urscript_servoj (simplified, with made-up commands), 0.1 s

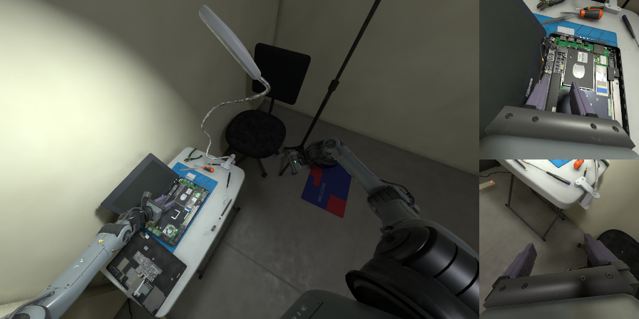R joints -4 49 8 73 -69 5 159, 431 -456 83, 43 56 -71, 90 -25 35, 94. L joints 68 25 -121 56 -3 19 -105, 626 120 42, 33 -61 -72, -88 -47 -1, 44. Torso joints 418. Base. Camera 215 -39 856, 42 -30 -86, -58 -81 0
right: servoj([-0.0743, 0.8496, 0.1375, 1.2701, -1.2097, 0.0806, 2.7750])
right: rq_move(0)
left: servoj([1.1912, 0.4375, -2.1189, 0.9801, -0.0593, 0.3277, -1.8367])
left: rq_move(136)
set_torso([0.418])
set_base([0.000, 0.000, 0.0000])

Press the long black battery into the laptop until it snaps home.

right: servoj([-0.0747, 0.8528, 0.1400, 1.2713, -1.2122, 0.0818, 2.7767])
left: servoj([1.1654, 0.4112, -2.1192, 0.9298, -0.0578, 0.3448, -1.8349])
left: rq_move(134)
set_torso([0.417])
set_base([0.000, 0.000, -0.0002])
